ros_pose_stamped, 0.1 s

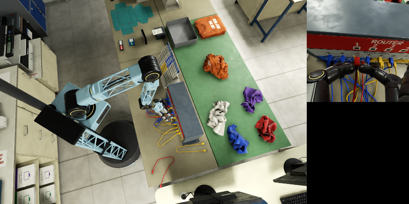R 464 -429 184, 44 -53 -73, -74 -68 5, 6, tips 0 -18 158, 30 126 156, 0 11 160, -30 124 157. Camera -26 -639 1659, 30 22 -93, 48 -88 -5
pose: {position: {x: 0.4635, y: -0.4290, z: 0.1843}, orientation: {x: 0.854, y: -0.365, z: 0.330, w: 0.170}}
gripper: {position: 0.0064}
thumb: {thumb_x: 0.0000, thumb_y: -0.0182, thumb_z: 0.1580}
index: {index_x: 0.0303, index_y: 0.1261, index_z: 0.1557}
middle: {middle_x: 0.0000, middle_y: 0.0115, middle_z: 0.1597}
ring: {ring_x: -0.0303, ring_y: 0.1244, ring_z: 0.1573}

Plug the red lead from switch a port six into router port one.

pose: {position: {x: 0.4635, y: -0.4292, z: 0.1841}, orientation: {x: 0.852, y: -0.369, z: 0.329, w: 0.171}}
gripper: {position: 0.0000}
thumb: {thumb_x: 0.0000, thumb_y: -0.0111, thumb_z: 0.1533}
index: {index_x: 0.0303, index_y: 0.1264, index_z: 0.1556}
middle: {middle_x: 0.0000, middle_y: 0.0005, middle_z: 0.1536}
ring: {ring_x: -0.0303, ring_y: 0.1266, ring_z: 0.1556}
